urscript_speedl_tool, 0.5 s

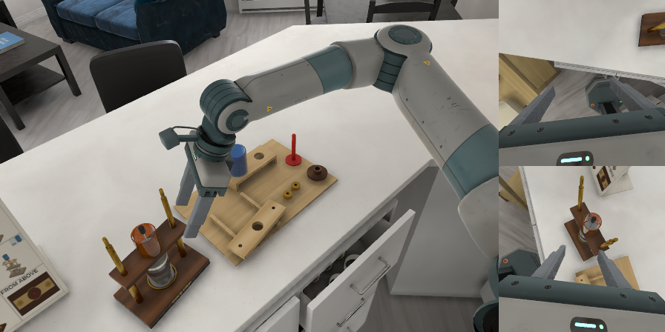R -166 595 477, -41 91 -13, -31 -1 95, 75. L -372 552 84, 0 100 0, 54 0 84, 128. Base. Camera 829, -5 70 71, 100 7 0

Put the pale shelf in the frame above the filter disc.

speedl(in_tool([-0.200, 0.056, 0.081, 0.15, -0.42, -0.57]), a=5) # right
rq_move(103) # right
speedl(in_tool([0.001, 0.001, 0.000, 0.00, 0.00, 0.00]), a=5) # left
rq_move(0) # left
set_base([0.000, 0.000, 0.000])
